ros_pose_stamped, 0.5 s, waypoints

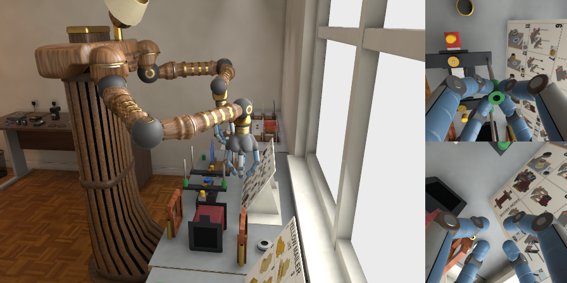R 658 -299 239, 0 0 -100, 100 -1 0, 36, tips 0 -28 179, 28 0 179, 0 28 179, -28 0 179. L 567 -17 278, 15 -3 -99, 71 70 9, 17, tips 0 18 178, 19 0 178, 0 -18 178, -18 0 177. Base. Camera 728 -1551 835, -14 93 -34, 99 14 -2
right_pose: {position: {x: 0.6578, y: -0.2989, z: 0.2392}, orientation: {x: 0.709, y: 0.705, z: 0.000, w: 0.002}}
right_gripper: {position: 0.0363}
right_thumb: {thumb_x: 0.0000, thumb_y: -0.0275, thumb_z: 0.1794}
right_index: {index_x: 0.0280, index_y: 0.0004, index_z: 0.1790}
right_middle: {middle_x: -0.0001, middle_y: 0.0283, middle_z: 0.1793}
right_ring: {ring_x: -0.0278, ring_y: 0.0001, ring_z: 0.1788}
left_pose: {position: {x: 0.5674, y: -0.0170, z: 0.2783}, orientation: {x: 0.387, y: 0.919, z: 0.017, w: 0.072}}
left_gripper: {position: 0.0168}
left_thumb: {thumb_x: 0.0000, thumb_y: 0.0182, thumb_z: 0.1775}
left_index: {index_x: 0.0187, index_y: 0.0000, index_z: 0.1778}
left_middle: {middle_x: 0.0002, middle_y: -0.0182, middle_z: 0.1779}
left_ring: {ring_x: -0.0180, ring_y: 0.0000, ring_z: 0.1774}
base: {forward: 0.0000, left: 0.0000, turn_left: 0.000}

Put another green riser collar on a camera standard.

right_pose: {position: {x: 0.6580, y: -0.2988, z: 0.2392}, orientation: {x: 0.709, y: 0.705, z: 0.000, w: 0.002}}
right_thumb: {thumb_x: 0.0000, thumb_y: -0.0276, thumb_z: 0.1794}
right_index: {index_x: 0.0286, index_y: 0.0004, index_z: 0.1790}
right_middle: {middle_x: -0.0001, middle_y: 0.0282, middle_z: 0.1793}
right_ring: {ring_x: -0.0280, ring_y: 0.0002, ring_z: 0.1788}
left_pose: {position: {x: 0.5669, y: -0.0168, z: 0.2671}, orientation: {x: 0.387, y: 0.919, z: 0.017, w: 0.072}}
left_gripper: {position: 0.0024}
left_thumb: {thumb_x: 0.0000, thumb_y: 0.0086, thumb_z: 0.1727}
left_index: {index_x: 0.0029, index_y: -0.0010, index_z: 0.1689}
left_middle: {middle_x: 0.0009, middle_y: -0.0015, middle_z: 0.1681}
left_ring: {ring_x: -0.0043, ring_y: 0.0003, ring_z: 0.1697}
base: {forward: 0.0001, left: -0.0002, turn_left: 0.000}
